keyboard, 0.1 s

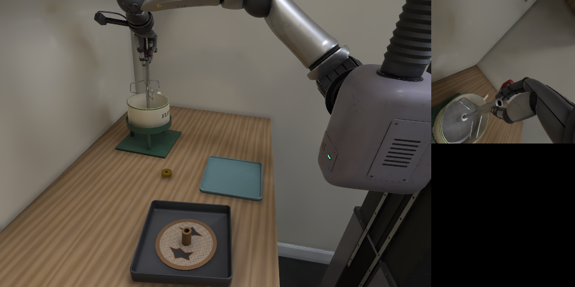R -189 221 800, -1 100 7, 9 -7 99, 13, tips 14 27 104, 20 53 105, 6 53 105, -8 36 46. Base. Camera 1359, 4 52 85, 100 -7 0

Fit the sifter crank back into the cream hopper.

> f6 x13
